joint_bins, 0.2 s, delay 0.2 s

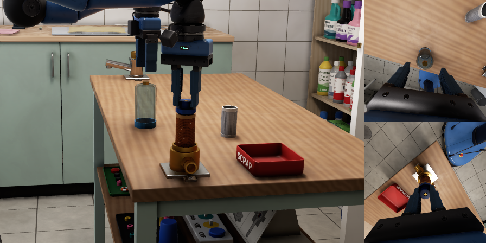R joints -35 38 53 0 -91 -48, 551 110 153, 0 0 -100, -99 13 0, 25. L joints 37 10 99 0 -109 169, 409 464 165, 0 0 -100, 44 -90 0, 75. Torso joints 845. Base. Camera 669 -1081 408, -10 96 -24, 99 11 3

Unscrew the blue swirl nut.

128 128 128 128 128 42 38 128 128 128 128 128 128 203 128 128 128 128
